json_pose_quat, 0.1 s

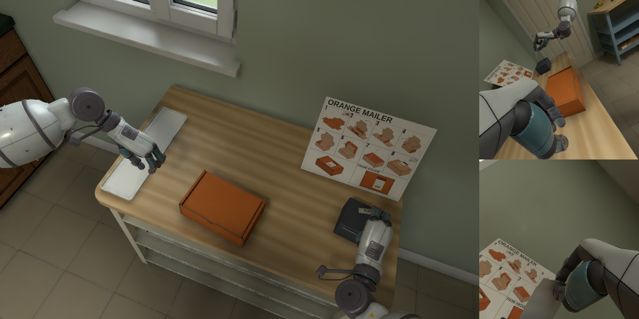R 734 -428 1002, 86 -14 -48, 48 -8 87, 0, tips 23 56 150, 28 69 153, 9 56 78. L 660 255 972, 1 -8 -100, -11 99 -8, 15, tips 21 -40 154, 30 -75 154, 6 -75 154. Base. Camera 224 -156 1823, 55 15 -82, 34 -94 6
{"right": {"position": [0.734, -0.428, 1.002], "rotation": [0.385, 0.656, 0.559, 0.331], "gripper": 0.000, "thumb": [0.023, 0.056, 0.150], "index": [0.028, 0.069, 0.153], "middle": [0.009, 0.056, 0.078]}, "left": {"position": [0.660, 0.255, 0.972], "rotation": [0.005, -0.054, 0.998, -0.041], "gripper": 0.015, "thumb": [0.021, -0.040, 0.154], "index": [0.030, -0.075, 0.154], "middle": [0.006, -0.075, 0.154]}, "base": [0.000, 0.000, 0.000]}

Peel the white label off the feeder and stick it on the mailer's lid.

{"right": {"position": [0.729, -0.396, 1.012], "rotation": [0.387, 0.656, 0.551, 0.341], "thumb": [0.026, 0.075, 0.141], "index": [0.029, 0.044, 0.141], "middle": [0.009, 0.055, 0.079]}, "left": {"position": [0.664, 0.247, 0.971], "rotation": [0.005, -0.049, 0.998, -0.035], "thumb": [0.021, -0.039, 0.153]}}
